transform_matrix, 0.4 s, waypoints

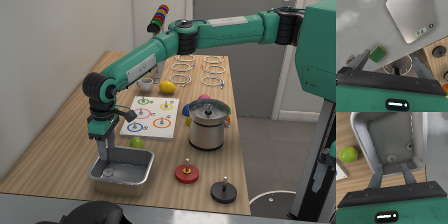R 800 -374 996, 0 0 -100, 84 54 1, 49. L 640 221 1129, 0 0 -100, 0 -100 0, 110. Camera 1179 288 1579, -59 -62 -52, -73 68 1
right matrix: -0.540 0.842 0.004 0.800 0.842 0.540 0.003 -0.374 0.001 0.005 -1.000 0.996; gripper: 0.049
left matrix: 1.000 0.002 -0.002 0.640 0.002 -1.000 0.001 0.221 -0.002 -0.001 -1.000 1.129; gripper: 0.110

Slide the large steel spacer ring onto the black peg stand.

right matrix: -0.540 0.841 0.003 0.800 0.841 0.540 0.003 -0.376 0.001 0.005 -1.000 0.915
left matrix: 1.000 0.002 -0.001 0.640 0.002 -1.000 0.001 0.221 -0.001 -0.001 -1.000 1.129
